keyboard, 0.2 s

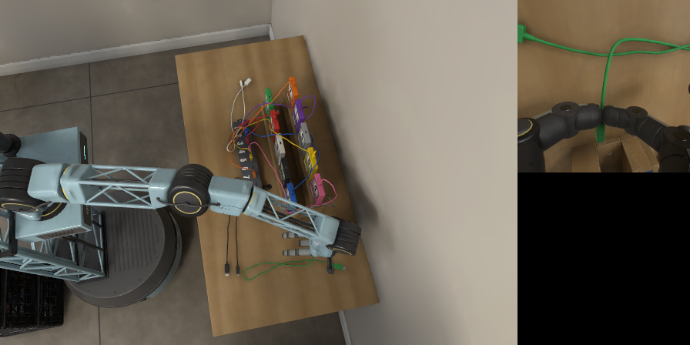R 194 1367 237, -20 97 11, -98 -20 -3, 0, tips 0 -14 158, 30 102 173, 0 7 160, -30 102 173. Base. Camera 1420, 0 94 35, 100 0 0

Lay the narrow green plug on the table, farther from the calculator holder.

> a3 r4 s31 k5 e16 l1
